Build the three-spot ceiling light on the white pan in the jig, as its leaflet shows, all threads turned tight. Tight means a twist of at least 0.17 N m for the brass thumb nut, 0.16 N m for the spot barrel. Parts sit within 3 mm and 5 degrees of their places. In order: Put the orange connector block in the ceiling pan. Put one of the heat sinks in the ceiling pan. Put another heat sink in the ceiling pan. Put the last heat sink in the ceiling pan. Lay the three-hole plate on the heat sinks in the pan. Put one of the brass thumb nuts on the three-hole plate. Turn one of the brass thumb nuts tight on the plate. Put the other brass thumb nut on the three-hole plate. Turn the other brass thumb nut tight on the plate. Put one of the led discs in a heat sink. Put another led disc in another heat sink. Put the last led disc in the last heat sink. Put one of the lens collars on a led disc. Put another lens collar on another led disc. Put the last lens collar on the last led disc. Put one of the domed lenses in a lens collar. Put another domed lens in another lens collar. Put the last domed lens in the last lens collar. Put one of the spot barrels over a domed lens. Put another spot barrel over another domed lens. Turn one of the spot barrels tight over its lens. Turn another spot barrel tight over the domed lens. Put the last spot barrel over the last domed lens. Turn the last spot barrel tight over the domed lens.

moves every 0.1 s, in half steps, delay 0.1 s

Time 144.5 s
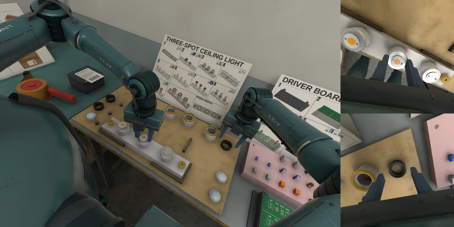C545 R573620340500600500580500440057e575554266 L491615329500600499596500473037e427541365

L496482515500502500500
L491470533500504500505
L482480564500504500500
L476494589500506500500
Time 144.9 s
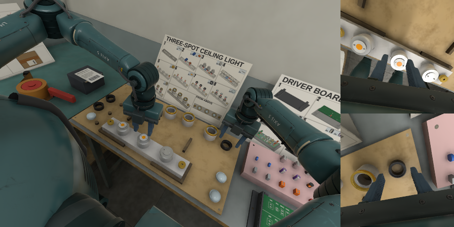C545 R573620340500600500580500440057e575554266 L489611334500600499596500471042e423539366

L472506601500506500500
L472514601500508500500
L471520603502508501500
L472524601502508501500
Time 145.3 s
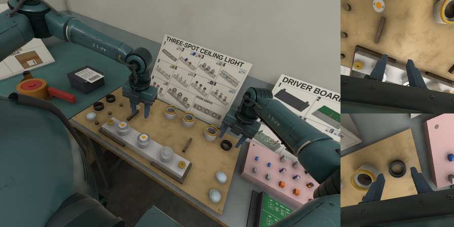C545 R573620340500600500580500440057e575554266 L484613356500600499594499465042e411542368

L472528599500508500500e470514503
L474532593500508500500
L480536575
L488534550503504500500
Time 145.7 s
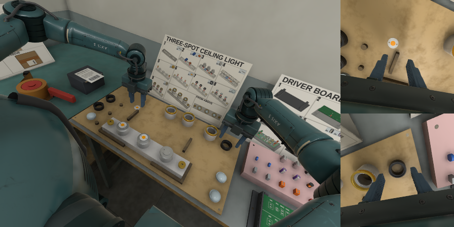C545 R573620340500600500580500440057e575553266 L478620377500600499592499460042e405546369

L494522525
hold
L500500500
hold
R500502500 L500502500
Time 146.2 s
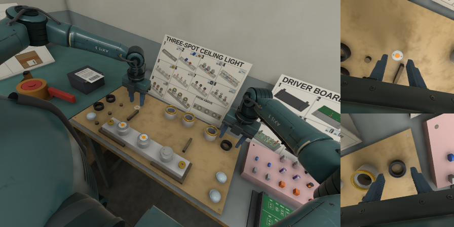C545 R573620340500600500580500440057e575554266 L477623382500600500591500459042e405549369

R500518500 L500516500
R500534500 L500532500
R500536500 L501534498
R500528500 L501526498
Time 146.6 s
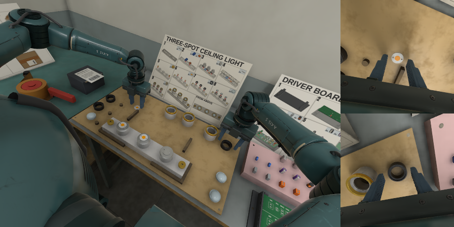C545 R573625340500600500580500440057e575555266 L477628382500600500591500459042e405550369

R500514500 L500516500
hold
hold
R501502498500500500460 L500500500500500500460
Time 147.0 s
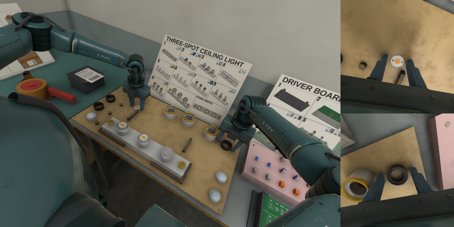C545 R573628340500600500580500440057e574557266 L477631382500600500591500459042e406552369

R500502500500500500460 L500500500500500500460
R500500500500500500460 L500500500500500500461
R500500500500500500460
R500500500500500500490
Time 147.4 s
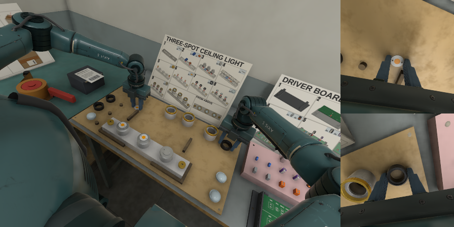C545 R573628340500600500580500440042e574557266 L477631382500600500591500459027e406552369

R500500500500500500490
R500500500500500500490
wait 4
L501478498
L504452495
L510432483500502500500
L518424466
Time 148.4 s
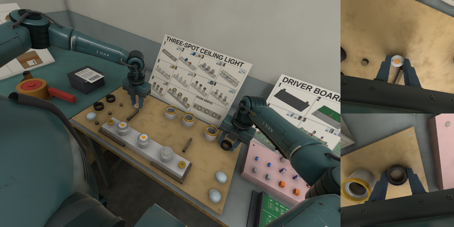C545 R573628340500600500580500440042e574557266 L477626382500600500591500459027e405550369

L528426446500502500500
L536438432499504502500e529460494
L541452424
L545462416498502499500
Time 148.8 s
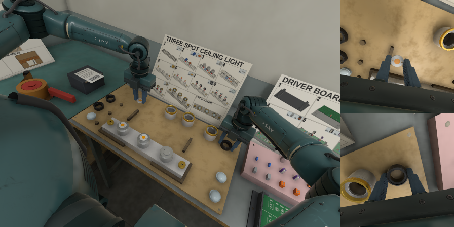C545 R573628340500600500580500440042e574557266 L483610371500600500590500457027e408541369

L546474414498504499500
L548480411
L551486411500504500500
L550490412500504500500
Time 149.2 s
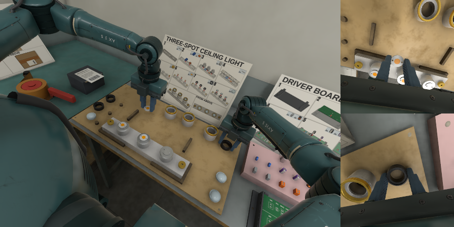C545 R573628340500600500580500440042e574557266 L493603352500600499589500455027e419537366

L548498411500504500500e569486474
L548504411
L547514413498502499500
L545522419498504499500
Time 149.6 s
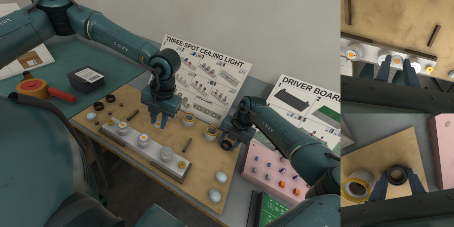C545 R573628340500600500580500440042e574557266 L503603332500600500588500453027e435535361

L534532438
L521536458
L510524480
L504508495
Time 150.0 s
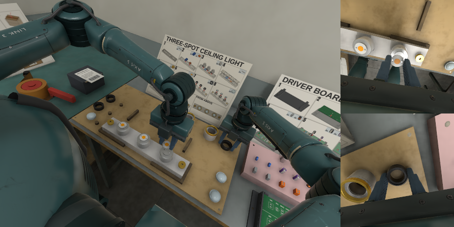C545 R573628340500600500580500440042e574557266 L511609317500600500587500451027e447538355

hold
hold
L500502500
L500506500
L500508500
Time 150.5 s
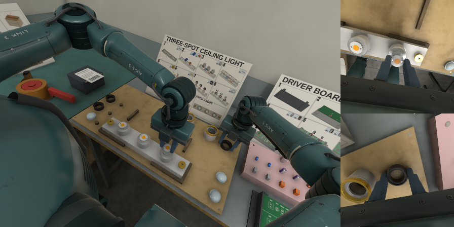C545 R573628340500600500580500440042e574557266 L511610317500600499587500451027e447539355

L500510500
L500510500
L500510500
L500510500
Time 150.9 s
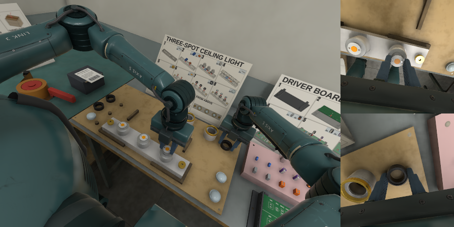C545 R573628340500600500580500440042e574557266 L511612317500600499587500451027e447540355

L500510500
L499510502
L499508502
L500506500
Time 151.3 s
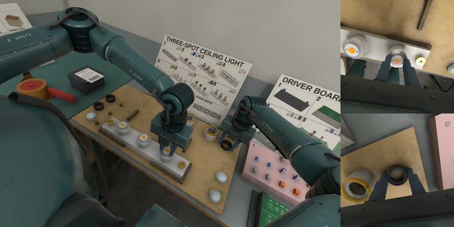C545 R573628340500600500580500440042e574557266 L511614317500600499587500451027e448541355

hold
L500500500
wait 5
L500500500500500500510
L500500500500500500509
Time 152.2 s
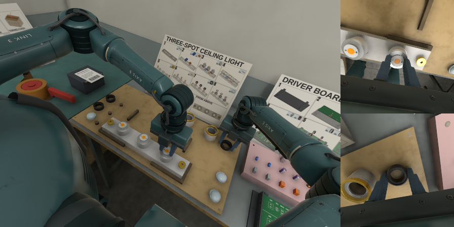C545 R573628340500600500580500440042e574557266 L511615317500600499587500451027e448542355

hold
hold
hold
R500484500
R498460499
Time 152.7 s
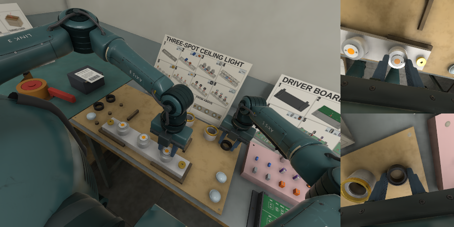C545 R573628340500600500580500440042e575556266 L511615317500600499587500451036e448542355

R482438494500498500500 L491486508
R462426487500496500500 L480470520500500500521
R443430480500496500500 L463466540
R425442474499496502500 L445474561
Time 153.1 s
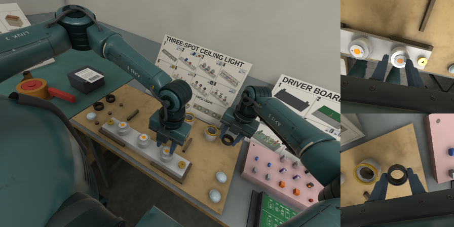C545 R569616339501600501581500441042e576552264 L509612319500600499587500451042e445540356

R414456471499494502500 L432482574
R408468469499494502500 L429488576
R405478467499494502500 L429494576
R405484467499494502500e494484511 L429496579
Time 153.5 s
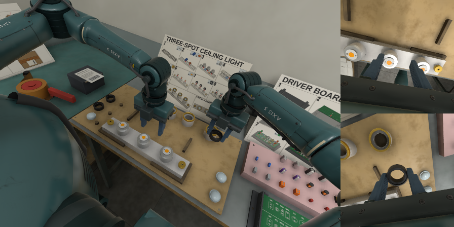C545 R551605332501600501583500444042e576547261 L495607334501600499587499451057e427538364

R403492466500494500500 L429500579
R402498467500496500500 L427502578502502501500e414500509
R405506467499496502500 L427504578e416498503
R405514467499494502500 L429506579
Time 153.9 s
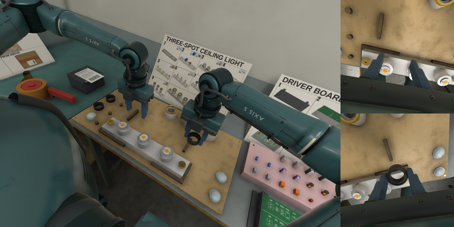C545 R530603325501600501585500448042e575545265 L480607352500600499587499451057e407538368

R423524473 L430510578
R446530482499498502500 L429512576
R470524490499498502500 L429516576
R488510496 L429520576
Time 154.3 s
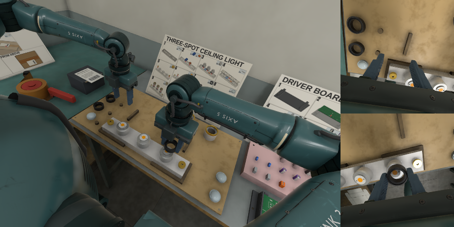C545 R513608319501600501587500450042e571546273 L464609369501600500587499450057e389541367

R498502499 L431526576500500500500e450512488
L435534571
L448542556
L465548537
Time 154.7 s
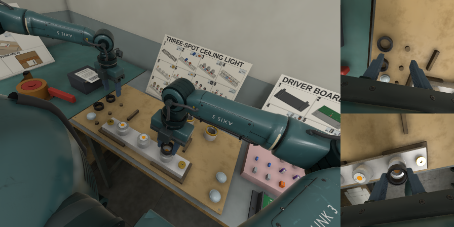C545 R511609319500600500587500451042e571547273 L448616388501600499587499450057e377546364

L483536520
hold
hold
hold
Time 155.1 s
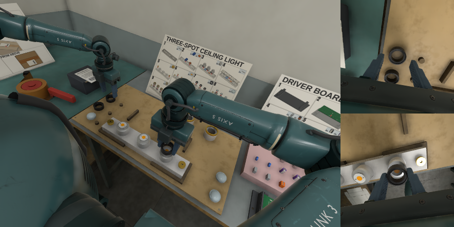C545 R511609319500600500587500451042e571547273 L444622391501600499587499450057e376548364

L500500500
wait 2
R500504500
R500508500
R500510500
